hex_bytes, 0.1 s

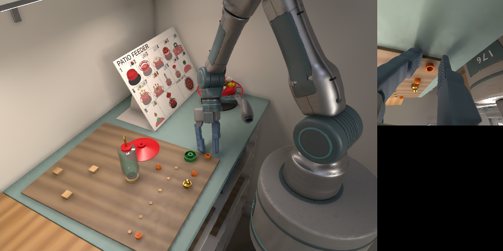R 78 668 729, 4 86 -51, 93 -21 -29, 33. Base. Camera 694, -1 61 79, 100 1 0

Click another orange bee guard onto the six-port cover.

7FB809772800800800A29800800800
